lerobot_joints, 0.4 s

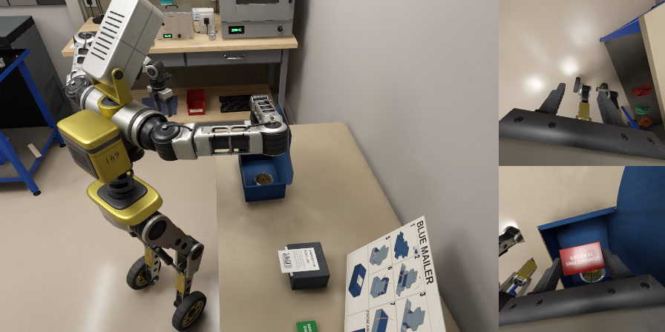R joints 98 58 -108 107 91 -79 3, 426 -270 130, 0 0 -100, 71 -71 0, 74. L joints 112 54 -119 125 94 -74 68, 353 205 151, 0 0 -100, 1 -100 0, 60. Torso joints 442. Base. Camera -388 -842 945, 59 44 -68, 60 -80 0
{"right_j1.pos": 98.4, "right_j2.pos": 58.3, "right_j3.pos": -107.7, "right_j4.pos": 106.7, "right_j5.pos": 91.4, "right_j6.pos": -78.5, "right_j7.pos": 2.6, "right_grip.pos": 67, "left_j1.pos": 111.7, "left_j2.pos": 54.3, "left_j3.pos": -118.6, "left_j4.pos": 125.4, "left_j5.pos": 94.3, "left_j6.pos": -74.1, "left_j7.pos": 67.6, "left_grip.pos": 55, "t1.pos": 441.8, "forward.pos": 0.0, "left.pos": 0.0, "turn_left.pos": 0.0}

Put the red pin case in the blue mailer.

{"right_j1.pos": 94.6, "right_j2.pos": 57.7, "right_j3.pos": -108.7, "right_j4.pos": 105.5, "right_j5.pos": 88.5, "right_j6.pos": -75.0, "right_j7.pos": 2.8, "right_grip.pos": 61, "left_j1.pos": 111.7, "left_j2.pos": 54.3, "left_j3.pos": -118.6, "left_j4.pos": 125.3, "left_j5.pos": 94.3, "left_j6.pos": -74.1, "left_j7.pos": 67.6, "left_grip.pos": 55, "t1.pos": 441.8, "forward.pos": 0.1, "left.pos": 0.0, "turn_left.pos": 0.0}
